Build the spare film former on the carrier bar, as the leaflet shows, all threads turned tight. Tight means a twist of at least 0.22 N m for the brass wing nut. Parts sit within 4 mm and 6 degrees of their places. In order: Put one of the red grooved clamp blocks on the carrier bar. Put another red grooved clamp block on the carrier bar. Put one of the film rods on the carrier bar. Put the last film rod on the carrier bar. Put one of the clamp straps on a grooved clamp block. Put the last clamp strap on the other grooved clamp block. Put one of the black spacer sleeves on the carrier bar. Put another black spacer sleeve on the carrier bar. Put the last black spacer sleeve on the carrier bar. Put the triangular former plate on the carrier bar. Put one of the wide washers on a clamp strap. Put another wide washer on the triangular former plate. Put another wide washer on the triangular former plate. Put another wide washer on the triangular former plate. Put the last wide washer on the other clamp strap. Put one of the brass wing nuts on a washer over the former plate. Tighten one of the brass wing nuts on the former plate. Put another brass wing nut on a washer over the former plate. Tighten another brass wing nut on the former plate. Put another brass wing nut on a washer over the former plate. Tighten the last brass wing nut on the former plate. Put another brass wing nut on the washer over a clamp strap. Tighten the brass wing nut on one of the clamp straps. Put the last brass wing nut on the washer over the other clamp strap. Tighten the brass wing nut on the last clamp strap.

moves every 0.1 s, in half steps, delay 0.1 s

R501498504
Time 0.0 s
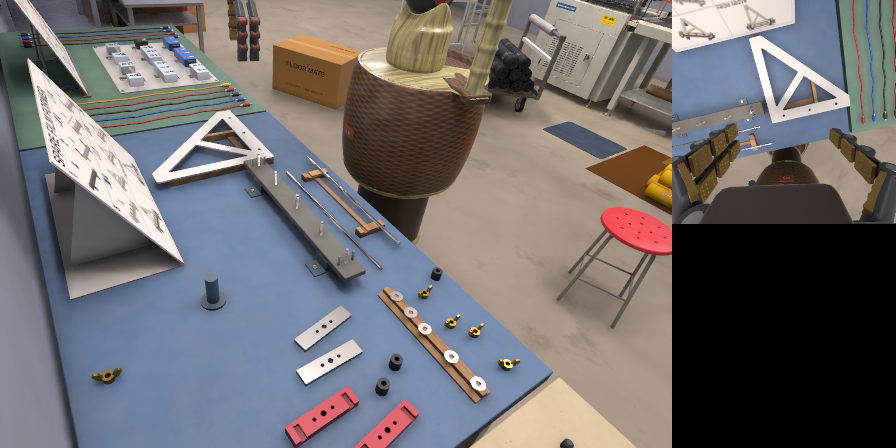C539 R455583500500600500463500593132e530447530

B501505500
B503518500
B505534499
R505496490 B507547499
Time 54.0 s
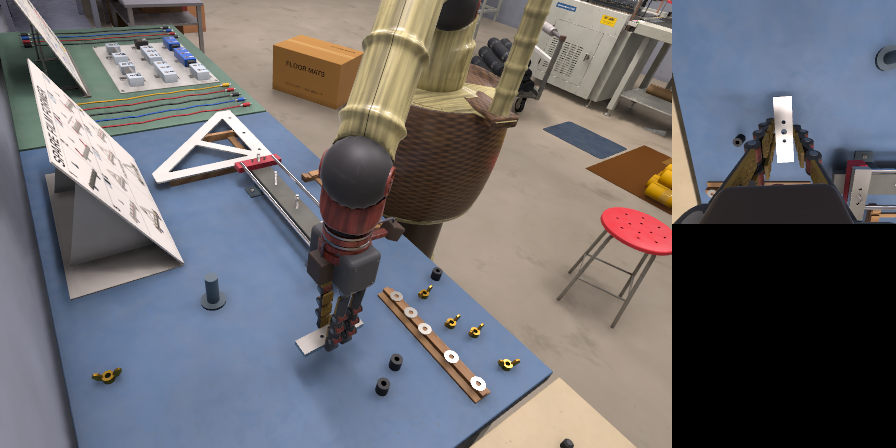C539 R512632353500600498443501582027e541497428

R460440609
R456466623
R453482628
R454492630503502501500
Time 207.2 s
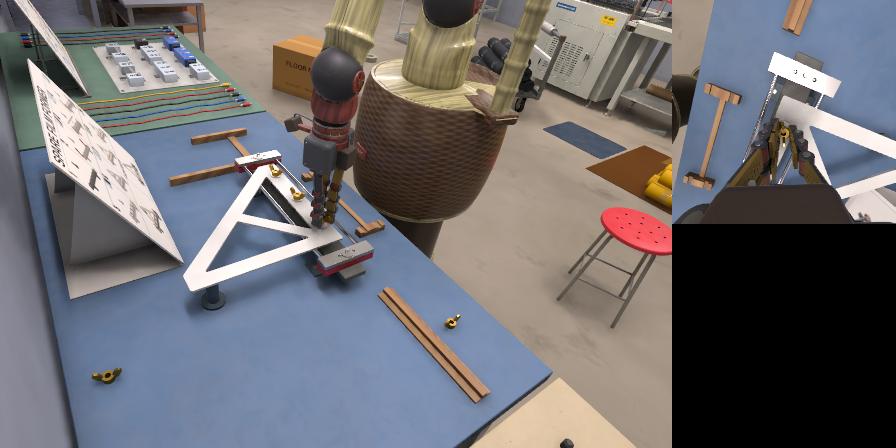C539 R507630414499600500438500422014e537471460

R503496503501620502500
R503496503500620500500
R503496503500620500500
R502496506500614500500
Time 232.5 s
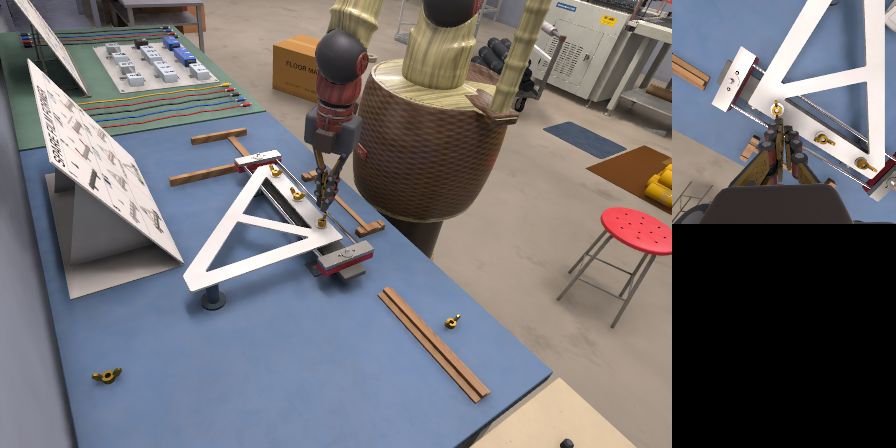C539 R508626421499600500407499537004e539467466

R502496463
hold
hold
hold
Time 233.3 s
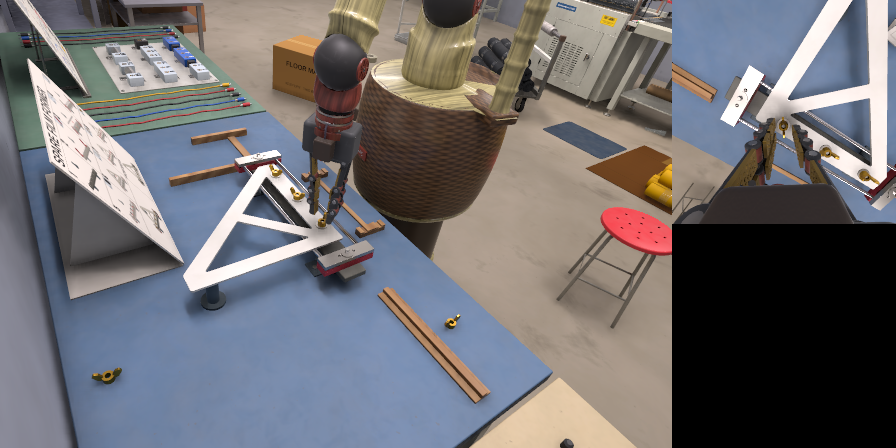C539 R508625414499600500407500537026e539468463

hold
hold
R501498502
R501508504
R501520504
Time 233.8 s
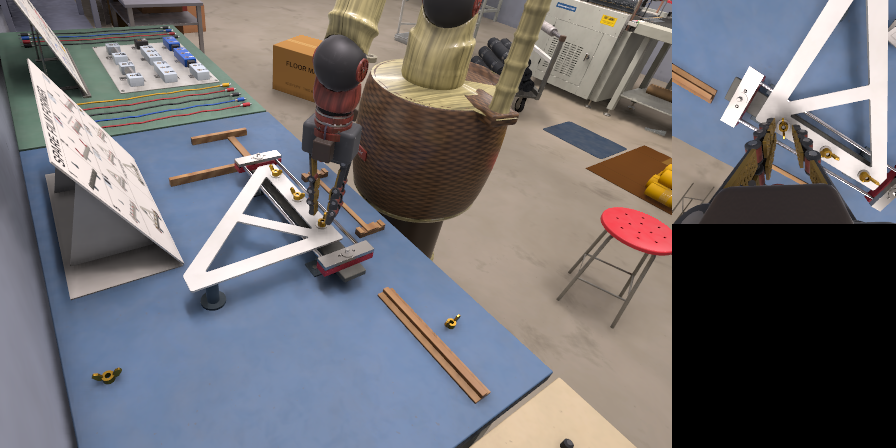C539 R507626414499600500407500537026e539469462

R501524504
R501520502498506501482
R503512503500538500500
R504504505500572500500
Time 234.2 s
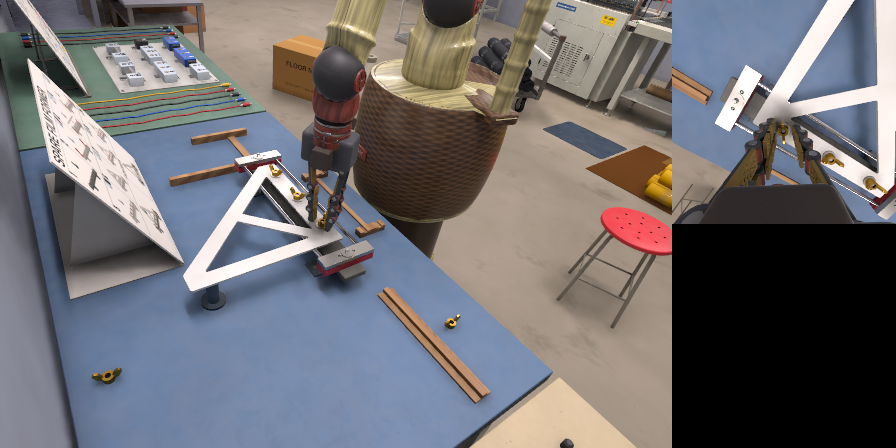C539 R507630414499600500407500538026e537471460

R501496504500578500500
R501496504498566501500
R501496504498558501500
R501496504500556500500
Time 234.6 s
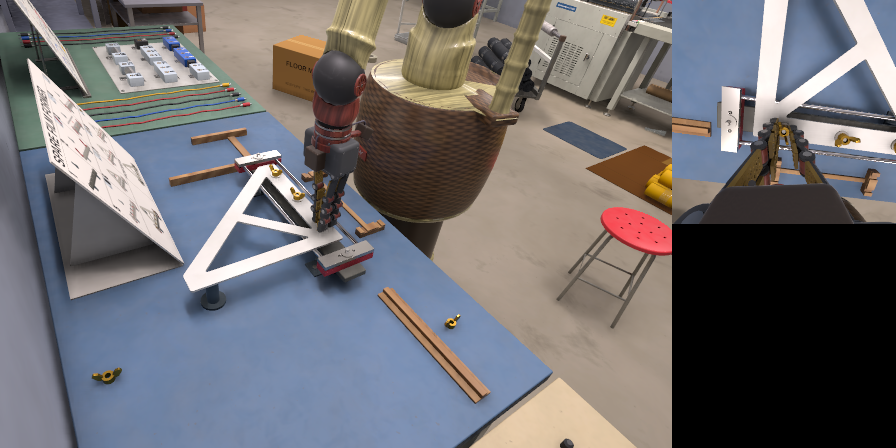C539 R508631414499600500435500576015e537472460

R501496504500554500500
R501496504500554500500
R501496504500554500500
R501496504500556500500
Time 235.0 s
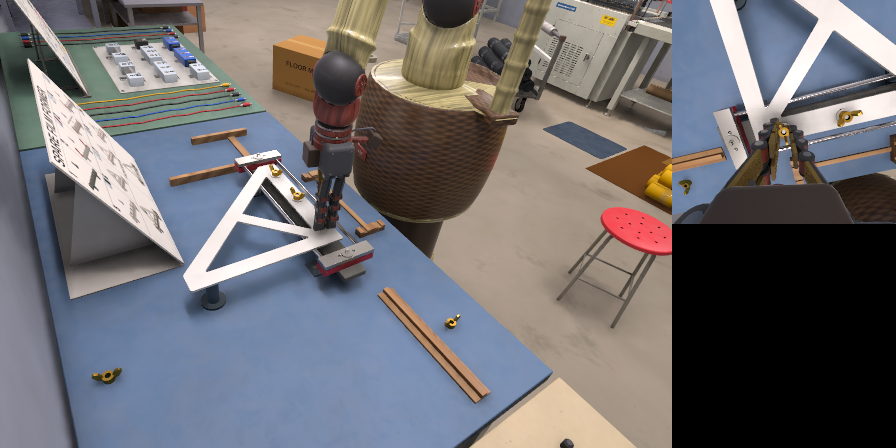C539 R508631414499600500468500595014e537472460

R501496504501556502500
R501496504501554502500
R501496504500554500500
R501496504500554500500
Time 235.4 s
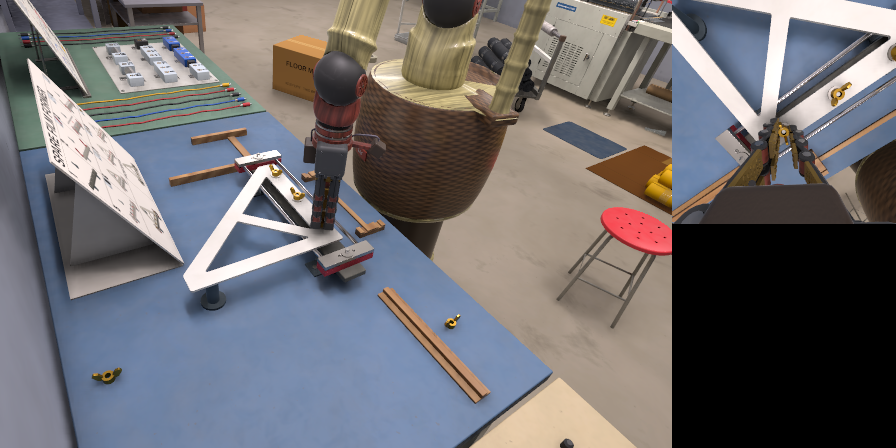C539 R508631414499600501506500600014e537472460

R501496504500556500500
R503496503500556500500
R503496503500556500500
R503496503500554500500
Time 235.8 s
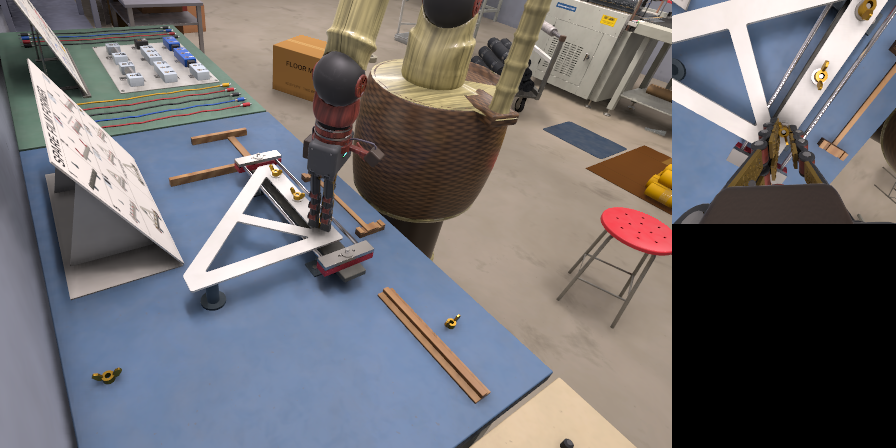C539 R508631414499600501542499591014e537472459

R503496503498542501500
R503496503498530501500
R501496504500490500500
hold
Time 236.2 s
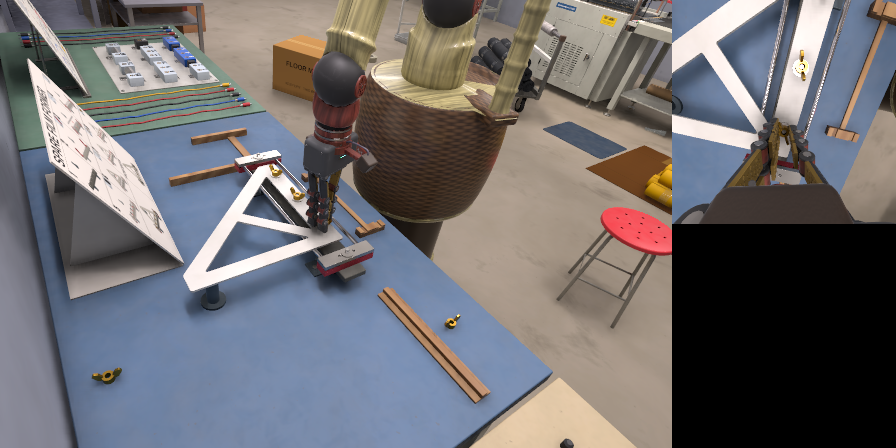C539 R508631414500600501566499575015e537472459

hold
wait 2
R503496501500498500512
hold
hold
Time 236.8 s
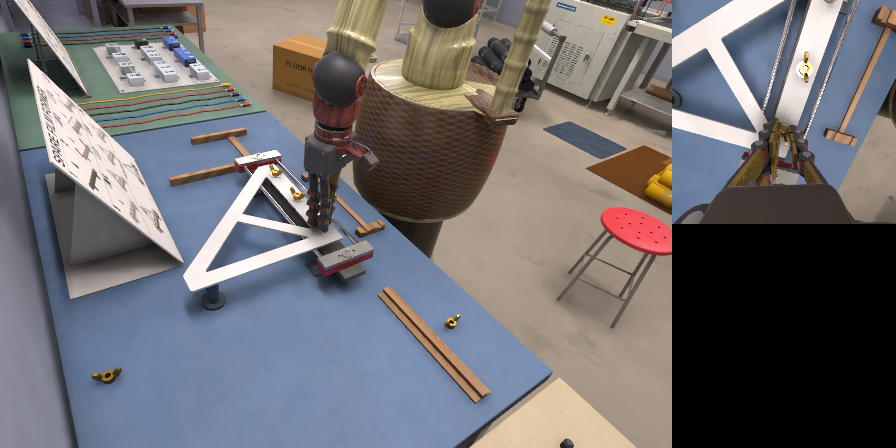C539 R508631414499600501560499580014e537472459

hold
hold
hold
hold
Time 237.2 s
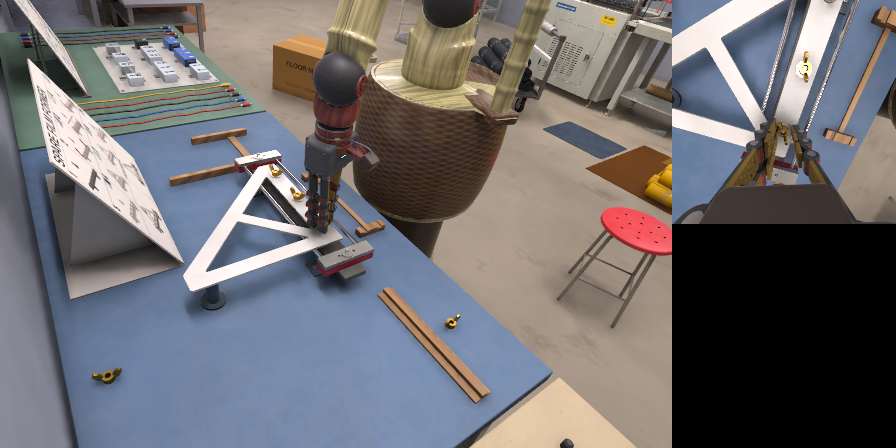C539 R508631414499600501560499580026e537472459

hold
R499488504
R499470504
R514452493500496500505
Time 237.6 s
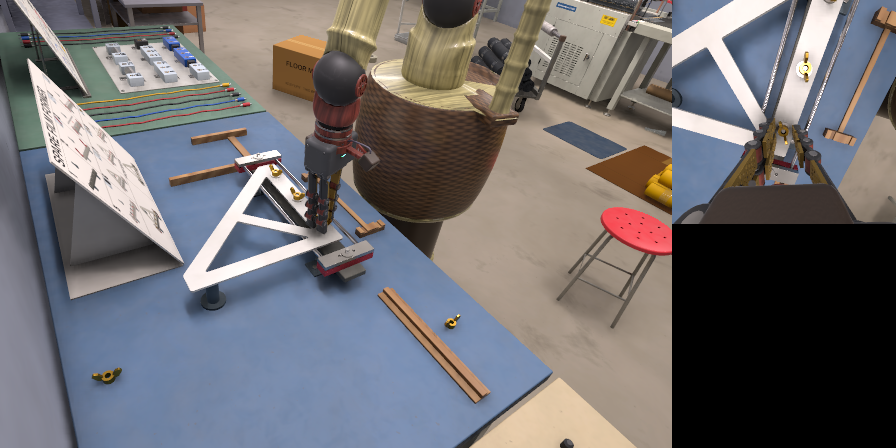C539 R508630414500600502559499580026e537472459

R543446472500490500500
R574454451500478500500
R593470434500460500500
R604486428499446498500
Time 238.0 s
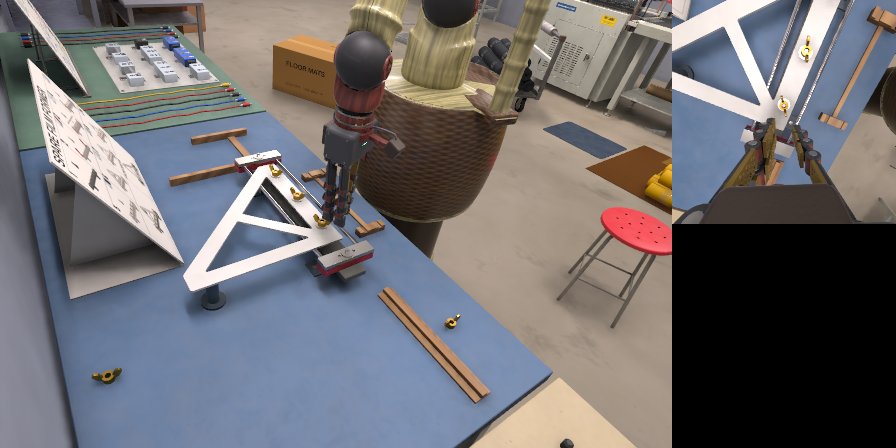C539 R518621407499600501551500586027e544467461

R607494425499438498500
R608496427499434498500
R607496425499432498500
R608502427499432496500
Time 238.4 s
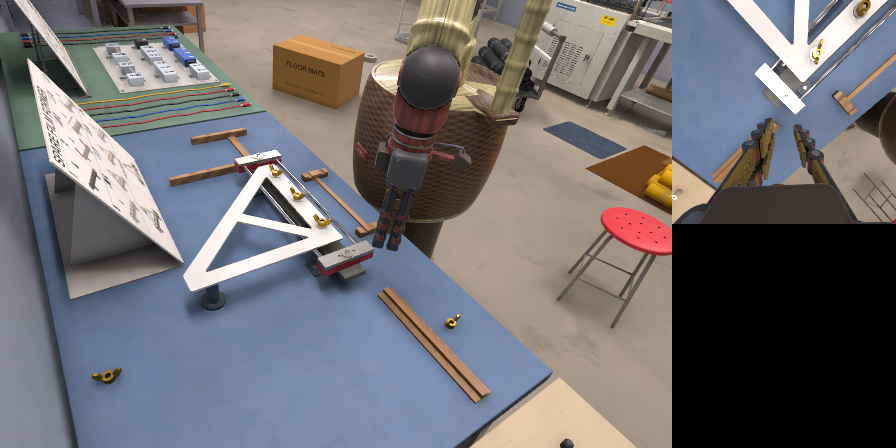C539 R539620391498600501510499600031e555468454

R608510427499434496500
R603526430499436496500
R594546436497438499500
R574566451497446499500
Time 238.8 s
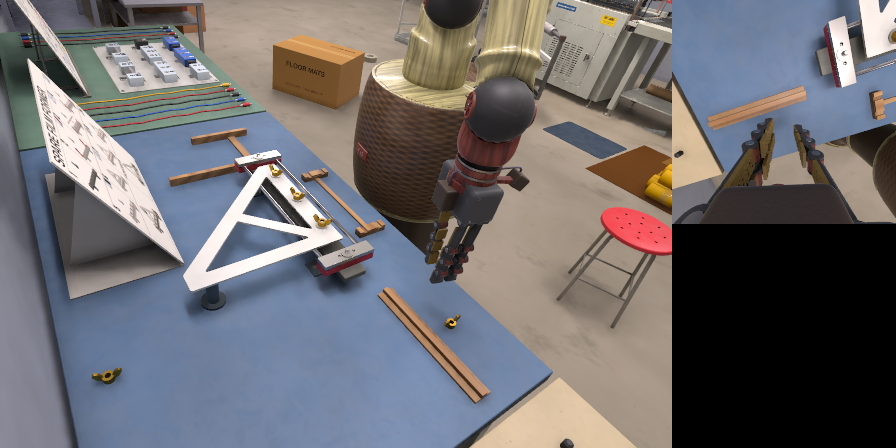C539 R560624376499600501465499594031e566473445

R549576470497462499500
R525570487499478496500
R509552497
R502528499497496499500
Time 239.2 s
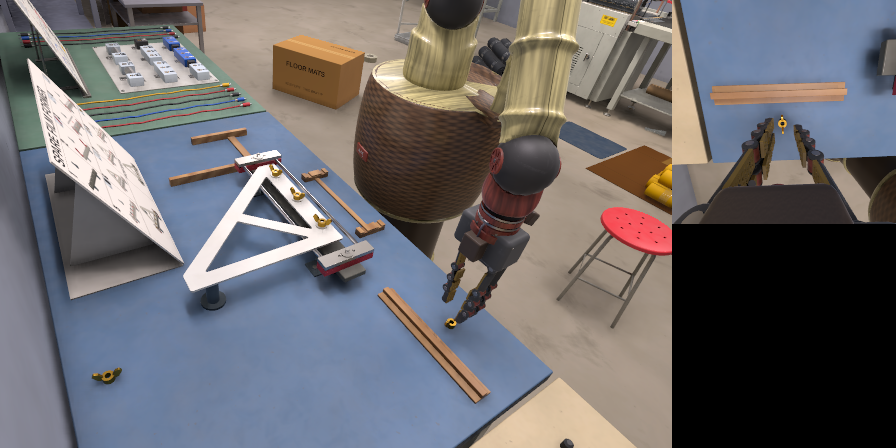C539 R569638370499600501444499583031e571485435

R501512504
hold
R501498504
hold
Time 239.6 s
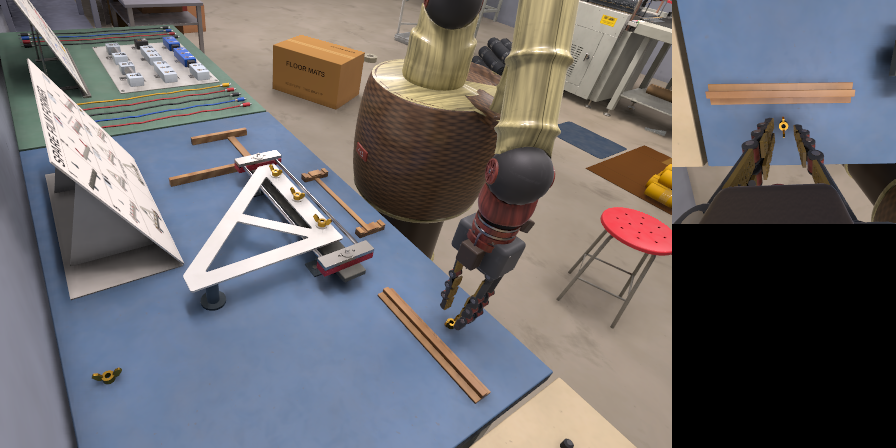C539 R569641370499600500443500582031e571487433

hold
hold
hold
R499496504
hold
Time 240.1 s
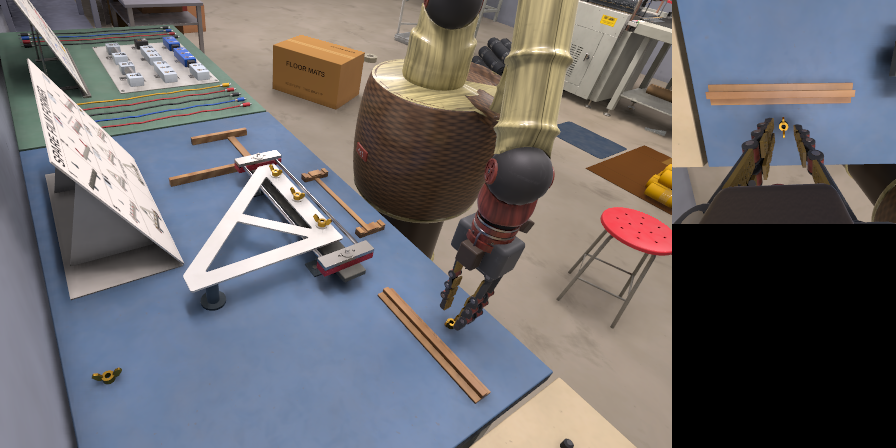C539 R569641370499600500443500582031e571487433

hold
hold
R503508503500502500500
R505518502499504498500
R504528505
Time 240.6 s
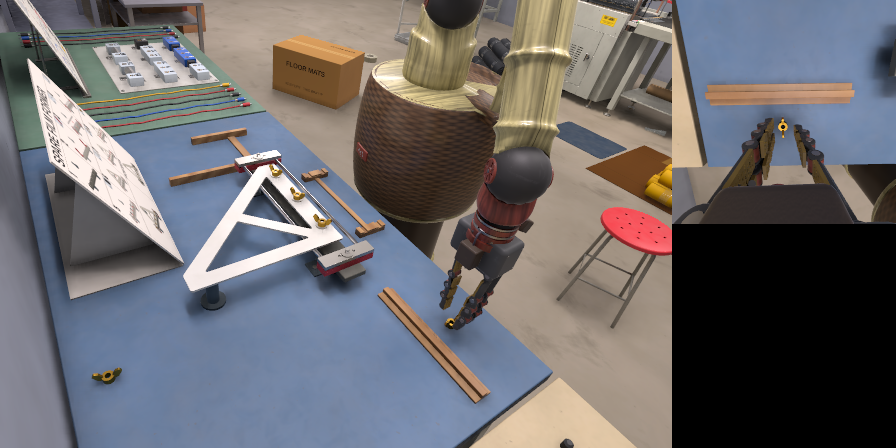C539 R569641370499600500444500583031e571488433

R501526502
R501520502
R501512502498502501477
hold
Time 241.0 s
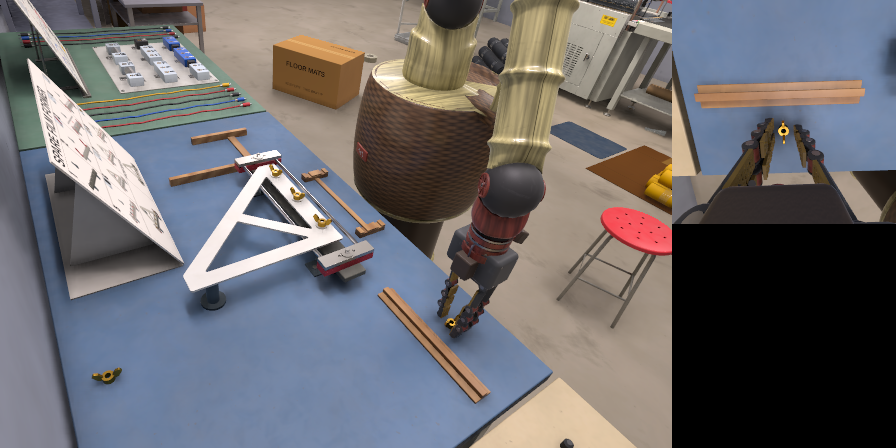C539 R569647370500600500445500583031e571492430

hold
R501496504
hold
hold
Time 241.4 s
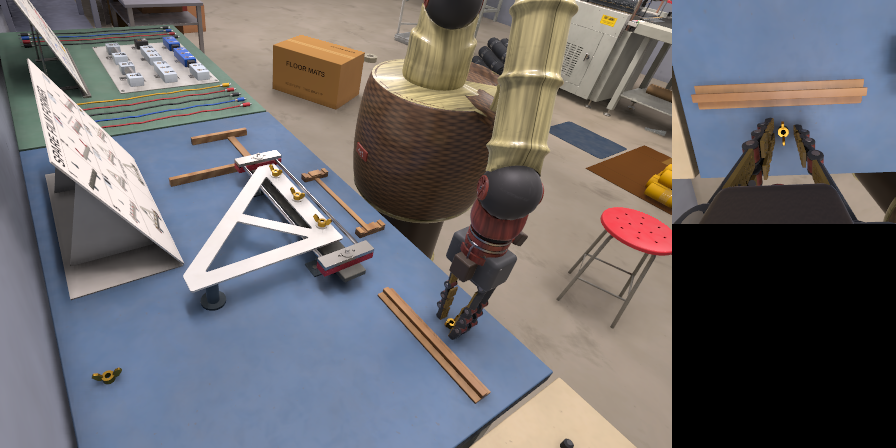C539 R569648370500600499445501584029e571492430

hold
hold
hold
hold
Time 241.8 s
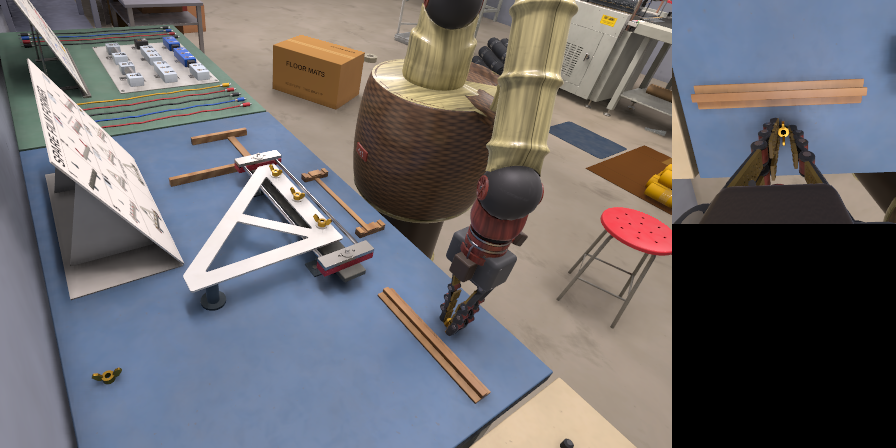C539 R569648370500600499445500584014e571492430

R501494502500498500500
R501476502500496500500
R499454503500488500500
R492428507500462500500
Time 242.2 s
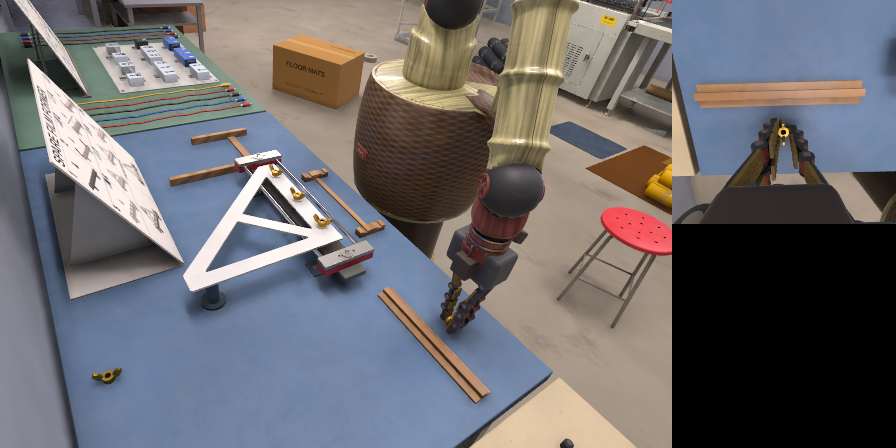C539 R569646370500600499444501583014e571491431

R483418512500434500500
R476422515500416500500
R468436517502410499500
R461450522503408501500
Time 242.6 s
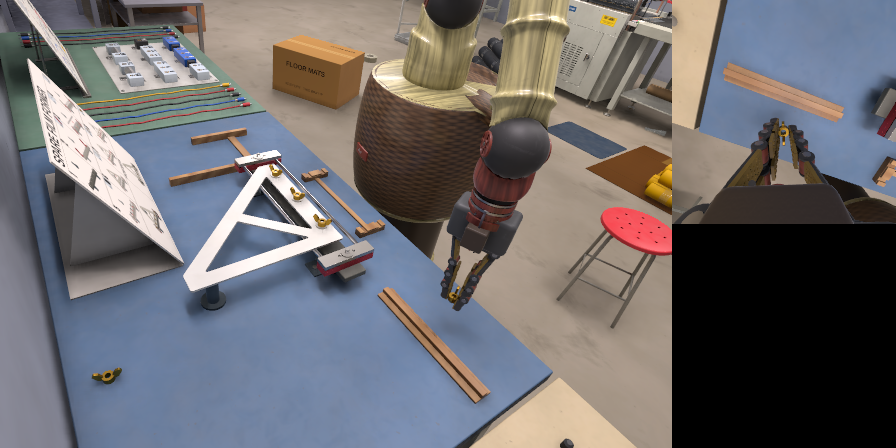C539 R565631372500600499413501549014e569481438

R455460524501406502500
R452468527501406502500
R449474530500406500500
R445480532501406502500
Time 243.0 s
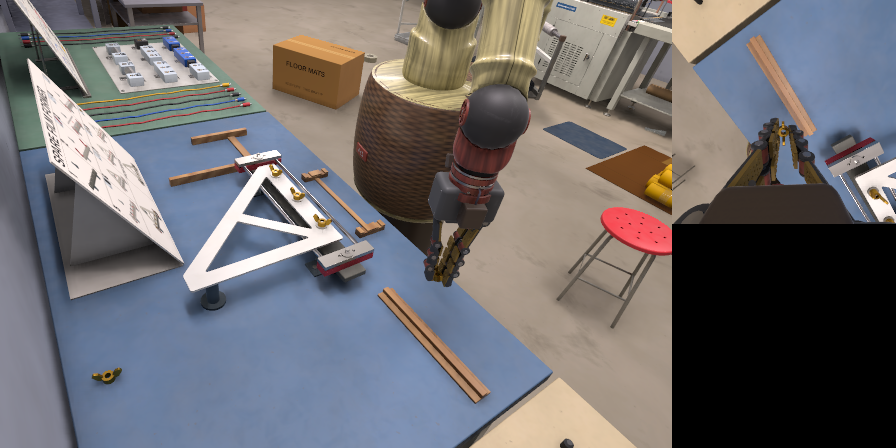C539 R556624377500600499401500486014e565475444

R443486530501406502500
R443490530501406502500
R443494530500406500500
R443496532500406500500
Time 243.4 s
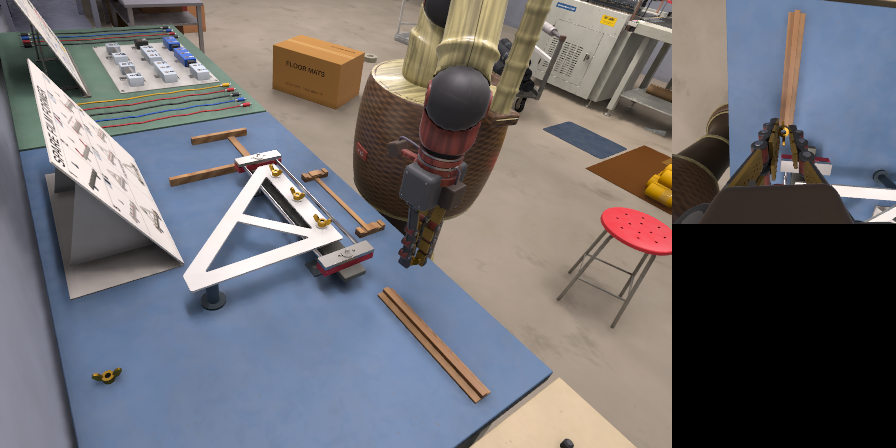C539 R544622383500600499430500429014e559472448

R443498532501406502500
R443498532499406503500
R442502533501406502500
R436508535501416502500
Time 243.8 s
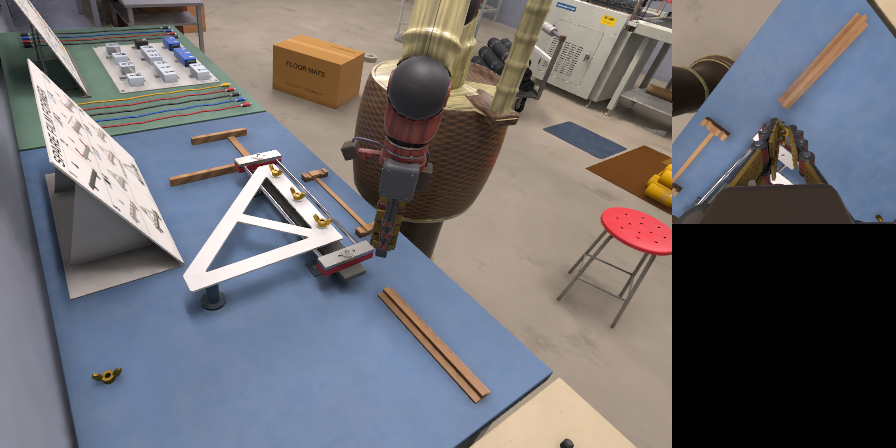C539 R533622389500600499487499401014e553471451

R434512536500430500500
R450516528500456500500
R470518519501480502500
R491512510501494502500
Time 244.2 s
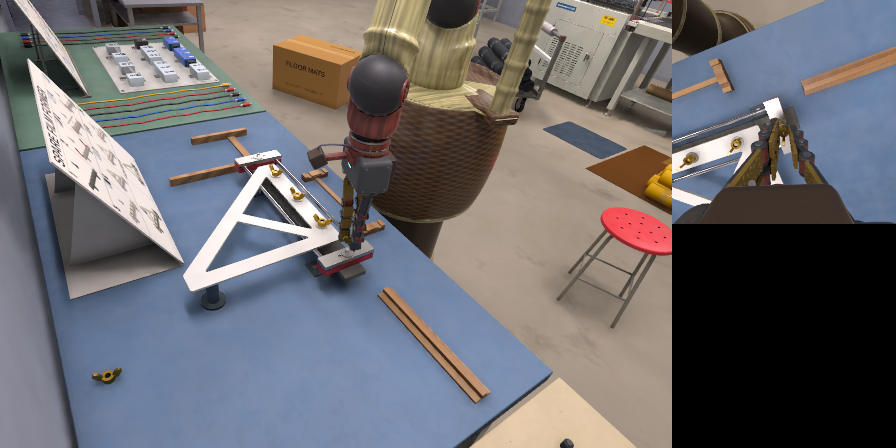C539 R521626394501600500528499404014e546472453

R499502504
hold
hold
hold
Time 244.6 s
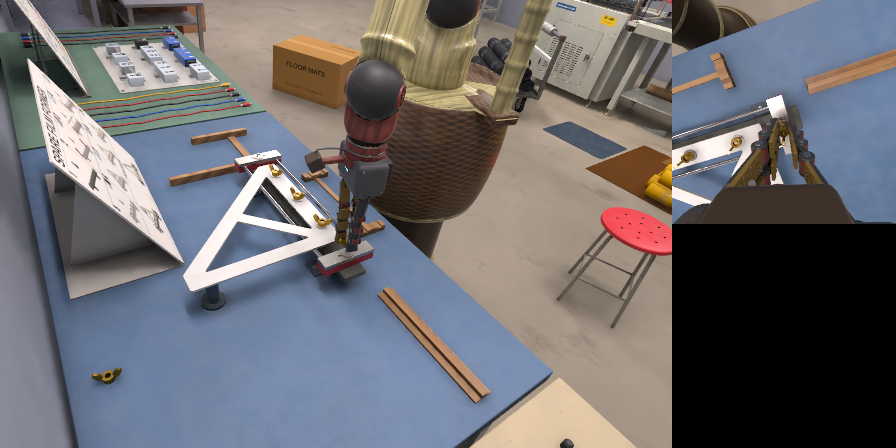C539 R520627395500600500530500405014e545473452

R499502503498500501500
R499508503
R501510502
R501508502498508501500
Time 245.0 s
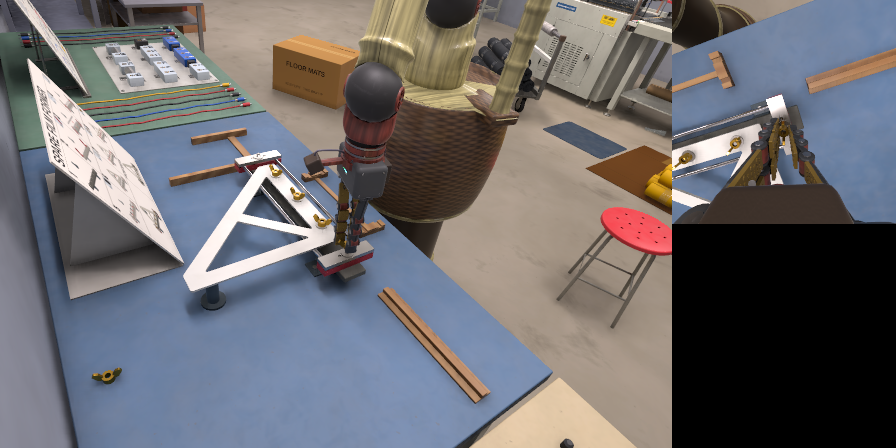C539 R520629395500600499530499405014e545474452

R501504502499546503500
R501500504501590502500
R499498503500616500500
R499498504500620500500
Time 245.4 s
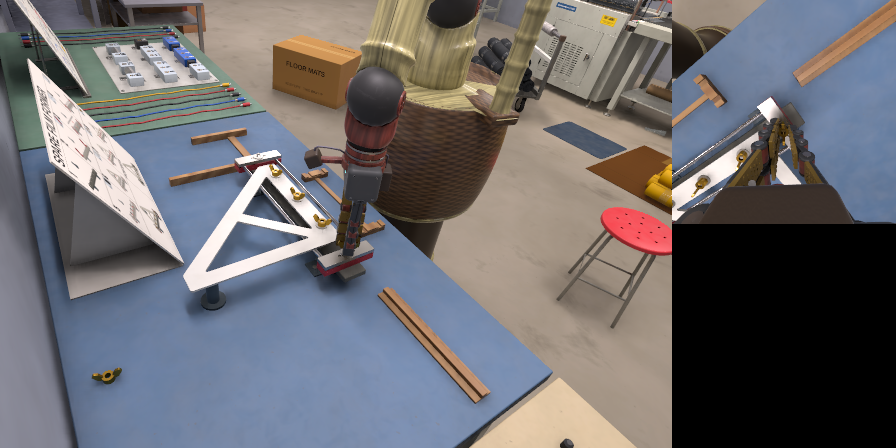C539 R520629395499600499490499401014e545475451

R499498504500620500500
R499498504501620502500
R499498504501622502500
R499498504500622500500
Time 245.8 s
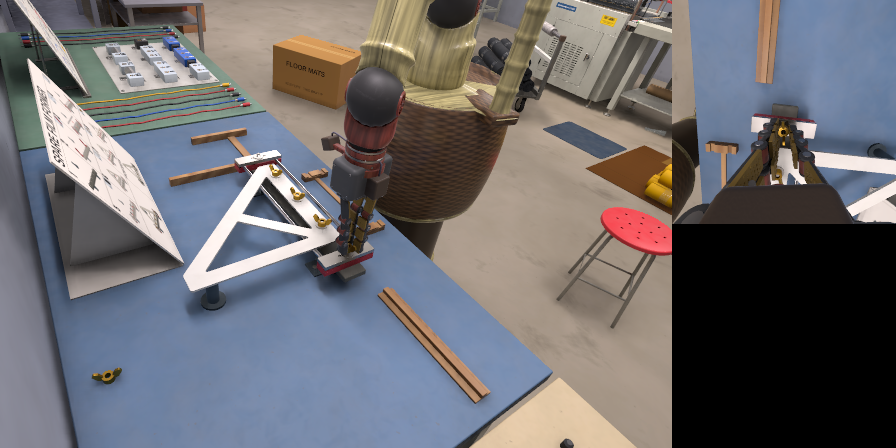C539 R520630395499600500419499441014e545475451

R499498504500622500500
R499498504500612500500
R499494504501574502500
R499492504
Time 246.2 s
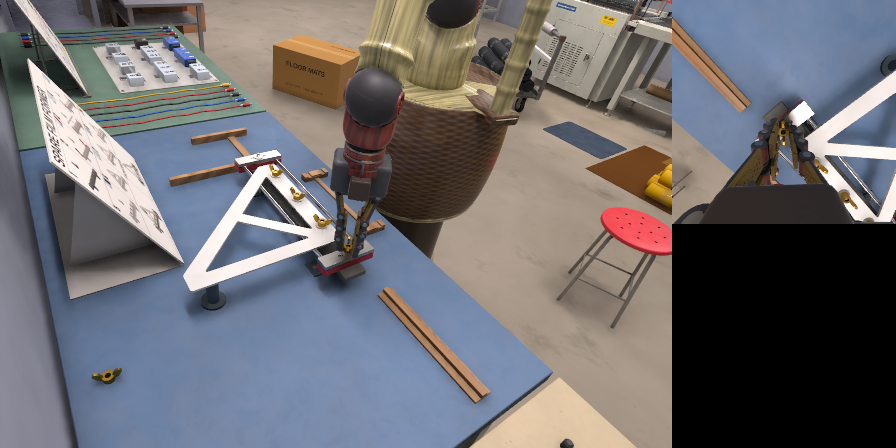C539 R520630395500600501401500516014e545475451

hold
R499490504500500500500
hold
hold
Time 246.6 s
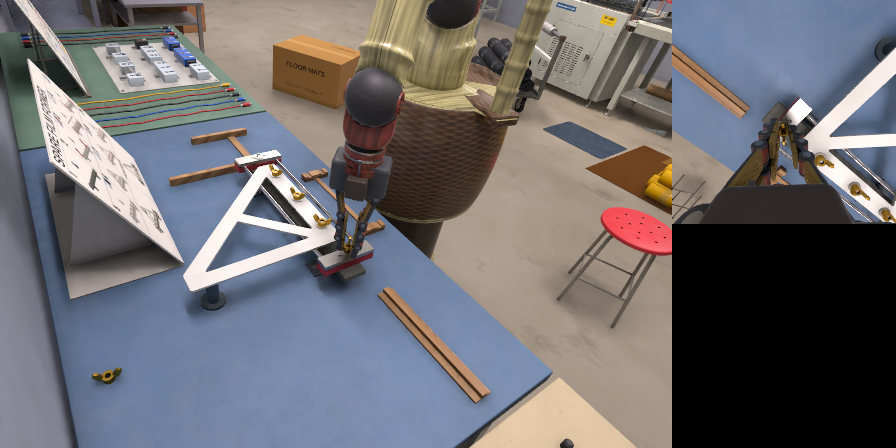C539 R520630395500600501403500523014e545475451

R501496504500500500500
hold
hold
hold
R501496502500500500500
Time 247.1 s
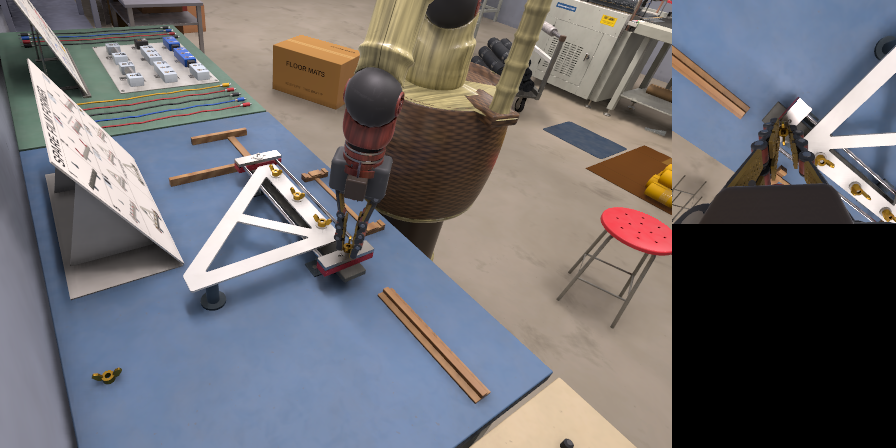C539 R520630395500600501403500523014e545475451

hold
hold
hold
R501496502500500500511
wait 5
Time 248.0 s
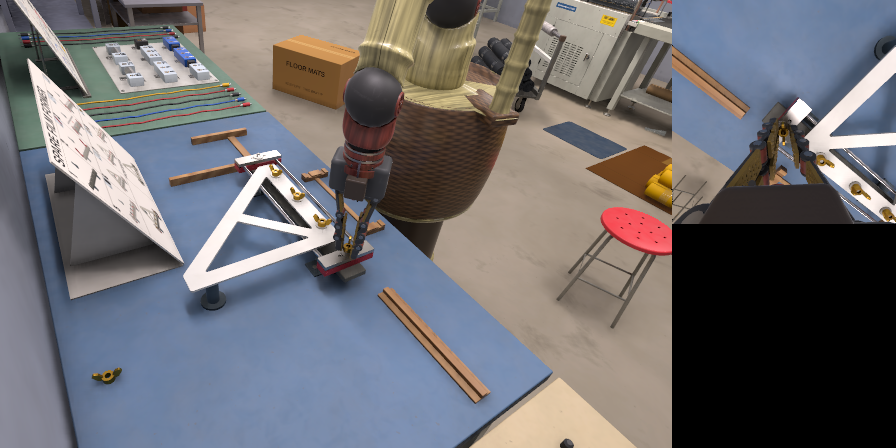C539 R520630395500600501403500523020e545475450

hold
R501490504498498501500
R501478504
R501468504
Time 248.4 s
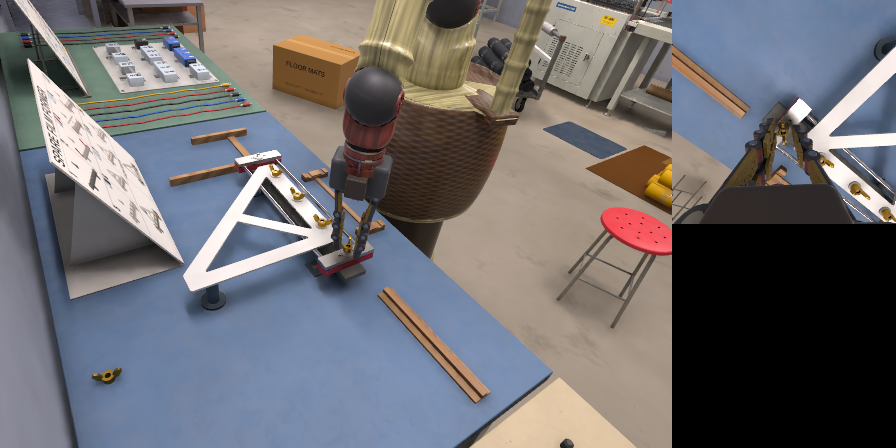C539 R520629395500600500403500523025e545475451

R501468504498500501474
R512478504
R527488503
R539498503
